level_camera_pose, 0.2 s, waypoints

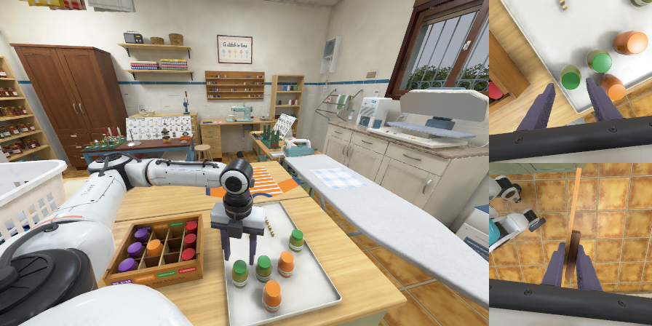R 402 248 -119, 0 100 0, 100 0 2, 19. L -14 430 308, 0 100 0, 98 0 -19, 58. Base. Head 46 25. Camera 544, 0 42 91, 100 0 0
R600562220500600500600500502019 L496608327500600500598500481058 B500500500 E500500

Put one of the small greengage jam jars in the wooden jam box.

R600562220500600500600500502000 L496612327500600500598500481058 E499500
